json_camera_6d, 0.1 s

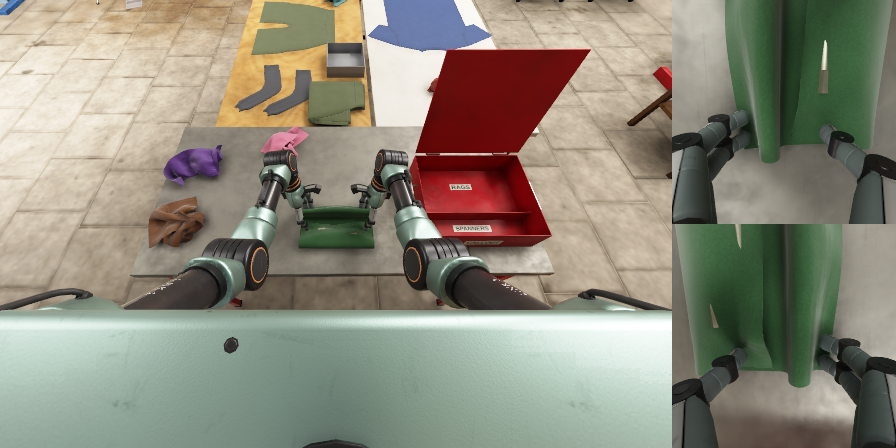R 101 -29 856, -20 58 79, -1 -81 59, 73, tips 0 -47 145, 12 43 146, -12 43 146. L -100 -29 856, 21 58 79, -2 81 -59, 71, tips 0 45 146, 12 -43 147, -12 -42 146. Base. Head 0 63. Camera 1637, 0 -45 -89
{"right": {"position": [0.101, -0.029, 0.856], "rotation": [-0.979, -0.110, -0.173, -0.013, -0.807, 0.590], "gripper": 0.073, "thumb": [0.000, -0.047, 0.145], "index": [0.012, 0.043, 0.146], "middle": [-0.012, 0.043, 0.146]}, "left": {"position": [-0.100, -0.029, 0.856], "rotation": [0.978, -0.105, -0.182, -0.022, 0.810, -0.586], "gripper": 0.071, "thumb": [0.000, 0.045, 0.146], "index": [0.012, -0.043, 0.147], "middle": [-0.012, -0.042, 0.146]}, "base": [0.000, 0.000, 0.000], "head": [0.001, 1.101]}

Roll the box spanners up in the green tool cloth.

{"right": {"position": [0.101, -0.029, 0.857], "rotation": [-0.979, -0.112, -0.172, -0.011, -0.809, 0.588], "gripper": 0.067, "thumb": [0.000, -0.044, 0.145], "index": [0.012, 0.039, 0.146], "middle": [-0.012, 0.039, 0.146]}, "left": {"position": [-0.100, -0.030, 0.858], "rotation": [0.978, -0.105, -0.182, -0.022, 0.809, -0.588], "gripper": 0.060, "thumb": [0.000, 0.038, 0.145], "index": [0.012, -0.036, 0.146], "middle": [-0.012, -0.035, 0.147]}, "base": [0.000, 0.000, 0.000], "head": [-0.001, 1.100]}
